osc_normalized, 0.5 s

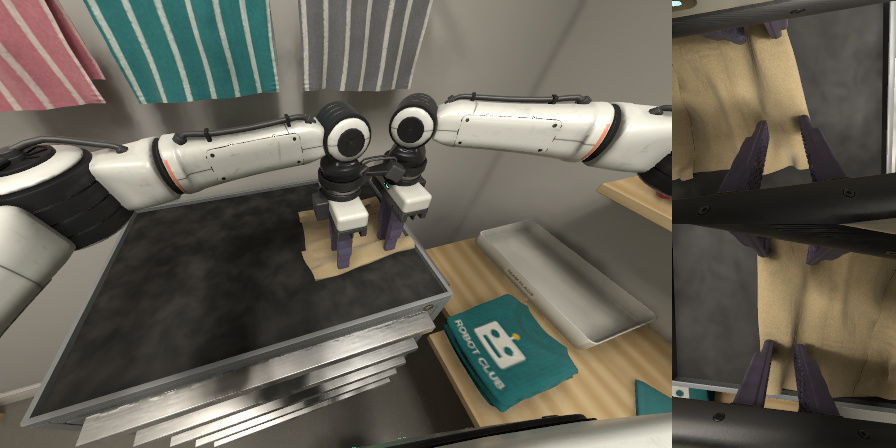R 465 -169 989, 0 0 -100, 99 15 0, 26. L 437 -59 991, 0 0 -100, -99 -14 0, 38. Base. Head -8 45. Camera 150 -11 1372, 70 -10 -71, -14 -99 0

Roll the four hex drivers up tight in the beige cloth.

[-0.078, -0.009, -0.015, 0.001, -0.005, -0.001, 0.77, -0.042, -0.008, -0.026, -0.003, 0.000, 0.002, 0.68, 0.000, 0.000, 0.000, 0.000, 0.000]
